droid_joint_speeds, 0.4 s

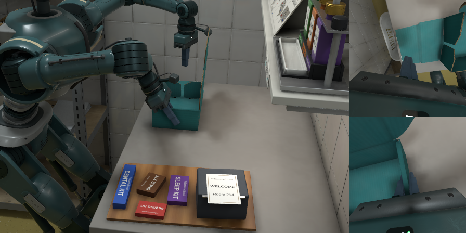R joints 106 9 -115 115 60 -73 114, 432 9 833, 56 1 -83, 1 -100 -1, 9. L joints 116 71 -115 106 99 -87 11, 420 364 892, 0 -1 -100, -37 -93 1, 0. Torso joints 290. Base. Camera 586 -1295 1555, -11 87 -48, 99 13 2

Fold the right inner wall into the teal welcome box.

[-0.01, 0.00, 0.00, 0.00, -0.01, 0.00, 0.00, 1.00, -0.05, 0.13, -0.19, -0.13, -0.11, 0.18, 0.57, 1.00, 0.003, 0.000, 0.000, 0.000]
